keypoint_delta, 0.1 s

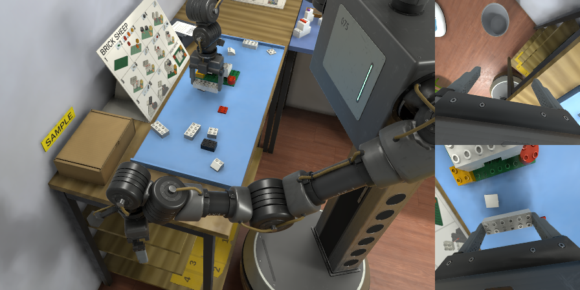R -13 856 1066, 0 100 0, 94 0 -34, 94. L -158 815 429, 0 100 0, -18 0 98, 110. Base. Camera 927, 2 75 67, 100 -3 0

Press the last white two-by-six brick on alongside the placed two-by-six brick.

R517475553509500496491500506 L501500501499499499499499499
